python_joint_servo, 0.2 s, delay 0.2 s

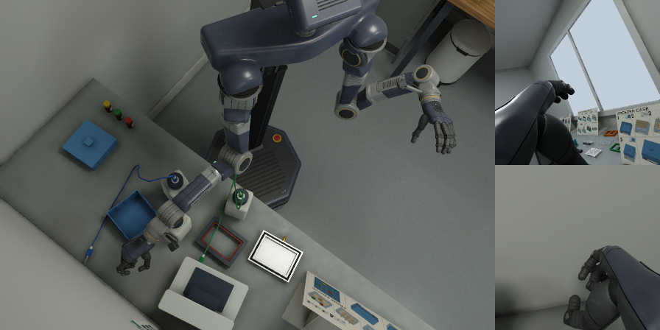R joints 26 23 42 78 -15 -30 33, 391 -697 146, 50 -35 -79, -9 -93 35, 14, tips 17 27 106, 17 68 107, 6 44 74, -10 40 66, -21 39 60. L joints 28 17 26 123 78 -85 -31, 440 279 422, 69 -47 -55, -58 9 -81, 96, tips 15 20 118, 21 -114 119, 4 -115 120, -13 -116 117, -28 -112 97. Torso joints 680. Base. Camera 630 -562 1652, -27 23 -94, 42 90 10
right.servo_j([0.461, 0.393, 0.739, 1.366, -0.257, -0.522, 0.577])
right.gripper.move(0.014)
right.move_thumb(0.017, 0.027, 0.106)
right.move_index(0.017, 0.068, 0.107)
right.move_middle(0.006, 0.044, 0.074)
right.move_ring(-0.010, 0.040, 0.066)
right.move_little(-0.021, 0.039, 0.060)
left.servo_j([0.480, 0.289, 0.450, 2.139, 1.367, -1.481, -0.536])
left.gripper.move(0.096)
left.move_thumb(0.015, 0.020, 0.118)
left.move_index(0.021, -0.114, 0.119)
left.move_middle(0.004, -0.115, 0.120)
left.move_ring(-0.013, -0.116, 0.117)
left.move_little(-0.028, -0.112, 0.097)
torso.move(0.680)
base.move(0.000, 0.000, 0.000)

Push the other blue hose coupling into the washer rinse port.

right.servo_j([0.580, 0.583, 0.896, 1.129, -0.553, -0.556, 0.750])
right.move_thumb(0.017, 0.026, 0.107)
right.move_index(0.018, 0.068, 0.107)
right.move_middle(0.007, 0.044, 0.074)
right.move_little(-0.021, 0.039, 0.059)
left.move_thumb(0.016, 0.020, 0.118)
left.move_index(0.021, -0.115, 0.119)
